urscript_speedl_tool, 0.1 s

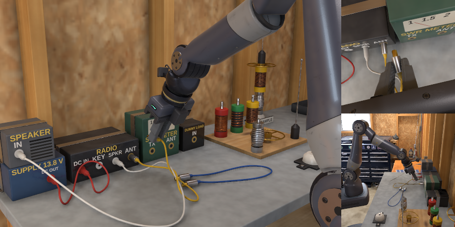R -35 301 900, -35 87 34, 71 1 71, 14. Camera 1256, 0 26 97, 100 0 0

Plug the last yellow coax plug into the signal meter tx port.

speedl(in_tool([0.025, 0.084, 0.006, -0.15, 0.03, 0.24]), a=5)
rq_move(255)
